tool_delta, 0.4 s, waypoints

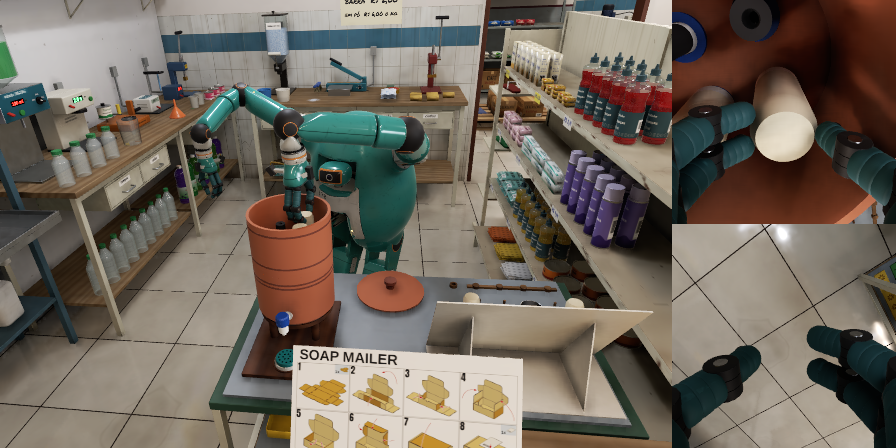R -510 686 1582, 0 100 1, 79 0 -62, 28, tips 0 -23 145, 12 22 146, -12 22 147. L -101 508 1018, 7 100 6, 41 -9 91, 37, tips 0 28 146, 12 -25 146, -12 -26 146. Base. Camera 1666, -2 47 88, 100 4 0

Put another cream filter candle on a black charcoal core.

R500500500500500500501t500500500i500500500m500500500 L496500474504502501501t500500500i500499500m500500500 B500500500
